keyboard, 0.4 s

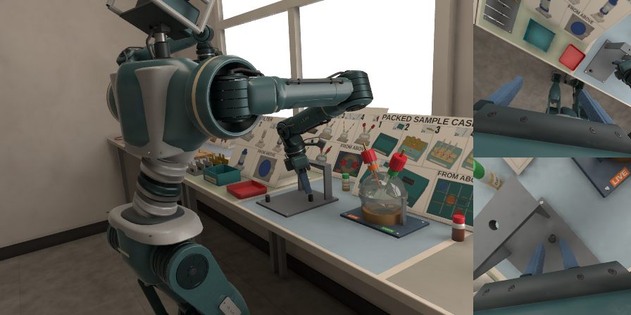R 197 394 1160, 23 97 1, 1 0 -100, 30. L -105 69 1374, 0 100 0, 72 0 -70, 110. Base. Camera 448, -2 23 97, 100 9 0

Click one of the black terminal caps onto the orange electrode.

R> d3 f7 s1
